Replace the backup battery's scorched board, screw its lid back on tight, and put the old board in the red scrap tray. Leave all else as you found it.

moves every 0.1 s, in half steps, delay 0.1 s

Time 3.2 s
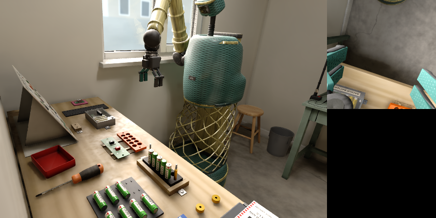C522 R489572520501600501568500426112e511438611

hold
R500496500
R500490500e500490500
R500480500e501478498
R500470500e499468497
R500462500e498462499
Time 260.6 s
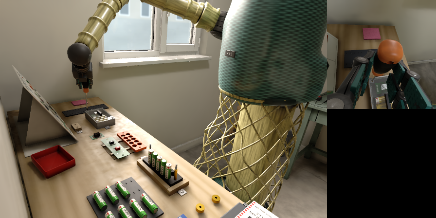C522 R411569496485569571598499522032e459457543

R491512504501558503500e490546485
R492512507501560503500e492540489
R494512508501560503500e497524480
R493512510501558503500e497522485
R494510508501558503500e492534498
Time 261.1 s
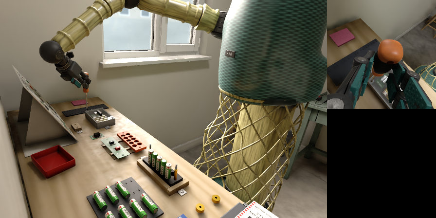C522 R408569496526569567594498466032e457466539

R494510508501558503500e492536511
R494510511504558502500e492538519
R496512512504560502500
R498512512504562502500
R498512512504562502500
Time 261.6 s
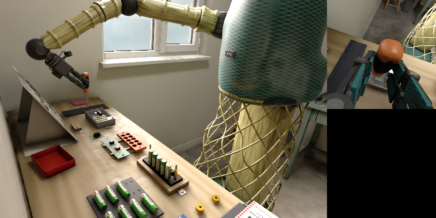C522 R406568497558569544562497422032e455475542

R499512515504560502500
R500512513504558502500
R501512512506546501500
R502512508506530501500e499510536
R502512505506524501500e500506530
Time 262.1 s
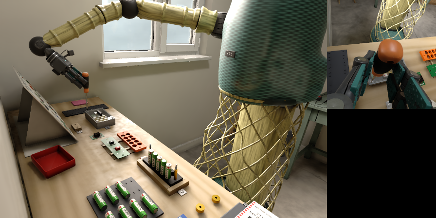C522 R405568500572569509516496401032e455478554

R502512508506524501500
R501500498500494500500
R499500497
hold
hold
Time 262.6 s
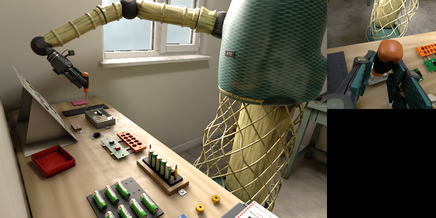C522 R405568500572569505511496401032e455478557

hold
R500492500
R501482498502498501500
R506468497502492501500
R514458496500482500500
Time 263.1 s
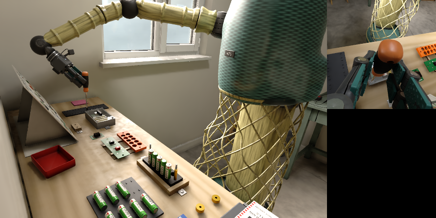C522 R404567500572569506512497401032e455477557

R527466492500460500500e503472481
R543482487503436499500e504468466
R553492481503418499500e507454449
R558496476503408499500e515430433
R561498478503404499500
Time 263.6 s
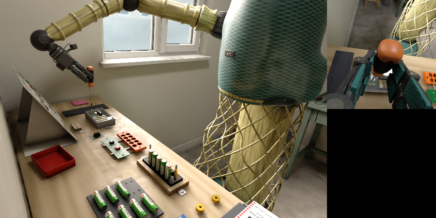C522 R413560497562569538555497416032e456467550

R560498477502404501500
R558500476502406501500e523436469
R558500476502406501500e523440478
R559500475503406499500e524442481
R560498473503406499500e525442486
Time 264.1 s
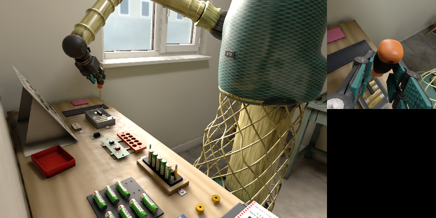C522 R429561492507569572600498492032e462448539

R560498473502406501500e526444493
R557500474500408500500e524448501
R553504476501418498500e520458501
R545508479500434500500e514472503
R528510485500458500500e508486502
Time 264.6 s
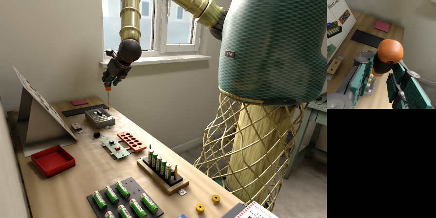C522 R445561486448568553570498571032e469433537

R514510494501478498500e502496501
hold
hold
hold
hold
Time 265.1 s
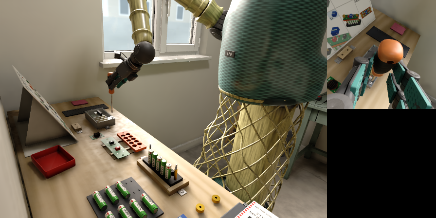C522 R449563484439568540553498585032e470432537

R501502498
R503506499
R504510497
R504510497
R503510499
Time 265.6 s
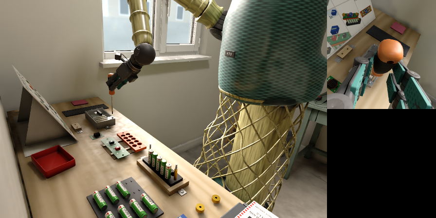C522 R450565484439568540553498585032e470432536

R502510501
R500510500
R500510500
R500510500e496510500
R500510500e496510500
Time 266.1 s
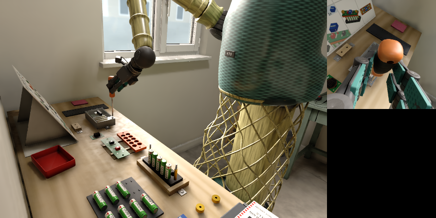C522 R450568484439568541553498585032e469434534

R500510500e495510497
R500498500
R500498500
R500500500500500500500
hold
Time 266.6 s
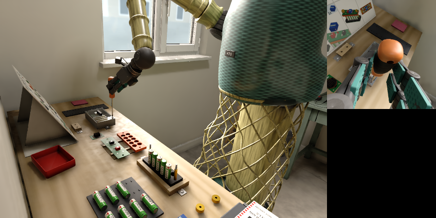C522 R450568484439568540553498585032e468435534

hold
hold
R501504498
R501510498500504500500
R496510498500524500500
R493510496498548499500e490530481
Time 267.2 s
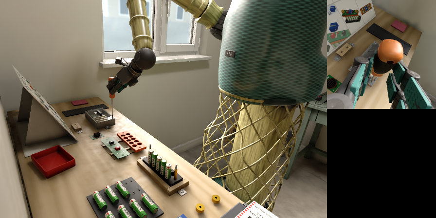C522 R450569484438567541554498584032e468436533

R491510495498558499500e487536482
R492510498498558499500e487536486
R493510501497558501500e486536492
R492510502497558501500e485536499
R492512502499560502500e484538500
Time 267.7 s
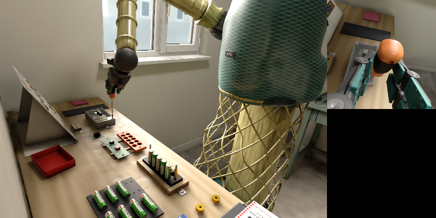C522 R448568482467568566589498546032e466444528

R492512502499560502500e485538503
R493512505499558502500e486536509
R492512507499558502500e486534513
R492510507499560502500e485534519
R492510507499560502500e486532526
